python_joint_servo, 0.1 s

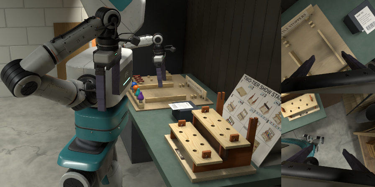R joints 27 119 29 122 150 -115 47, 180 -320 372, 0 0 -100, 0 -100 0, 128. L joints 97 125 -84 115 93 -94 -10, 210 573 124, 14 -1 -99, -1 -100 1, 115. Torso joints 391. Base. Camera 498 -1252 786, -21 90 -37, 97 23 2
right.servo_j([0.471, 2.082, 0.509, 2.126, 2.610, -2.013, 0.825])
right.gripper.move(0.128)
left.servo_j([1.686, 2.189, -1.469, 2.014, 1.631, -1.636, -0.177])
left.gripper.move(0.115)
torso.move(0.391)
base.move(0.000, 0.000, 0.000)

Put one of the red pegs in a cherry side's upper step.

right.servo_j([0.471, 2.083, 0.509, 2.124, 2.610, -2.014, 0.823])
left.servo_j([1.696, 2.246, -1.489, 1.901, 1.596, -1.619, -0.255])
torso.move(0.390)
